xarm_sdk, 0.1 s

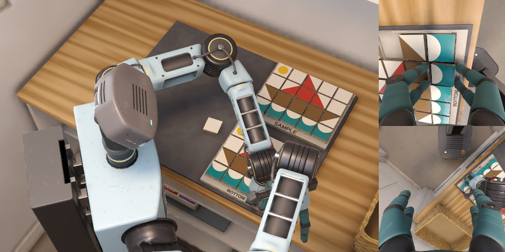R 372 -176 335, 0 0 -100, 0 100 0, 112, tips 19 -66 131, 19 66 131, -19 66 131, -19 -66 131. L 406 14 43, 10 10 -99, -71 -69 -14, 49, tips 18 32 130, 19 -33 131, -19 -33 131, -19 33 131. Base. Camera 76 -668 1509, 10 54 -83, 97 -24 -4
right.set_servo_cartesian([371.8, -175.8, 334.7, 179.9, -0.1, -180.0])
right.set_gripper_position(850)
right.move_thumb(18.6, -65.8, 131.2)
right.move_index(18.6, 65.7, 131.2)
right.move_middle(-18.6, 65.7, 131.2)
right.move_ring(-18.6, -65.7, 131.2)
left.set_servo_cartesian([406.1, 14.5, 43.4, -171.8, 0.1, -45.5])
left.set_gripper_position(376)
left.move_thumb(18.5, 32.3, 130.4)
left.move_index(18.6, -33.3, 130.8)
left.move_middle(-18.6, -32.9, 130.9)
left.move_ring(-18.6, 32.6, 130.8)
base.move(0.0, 0.0, 0.0)

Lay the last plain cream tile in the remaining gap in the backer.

right.set_servo_cartesian([372.0, -175.5, 334.8, 179.9, -0.1, -180.0])
left.set_servo_cartesian([408.8, 17.3, 43.8, -171.7, 0.2, -45.6])
left.set_gripper_position(375)
left.move_thumb(18.5, 32.4, 130.4)
left.move_index(18.6, -33.1, 130.9)
left.move_middle(-18.6, -33.2, 130.9)
base.move(0.0, -0.1, 0.0)
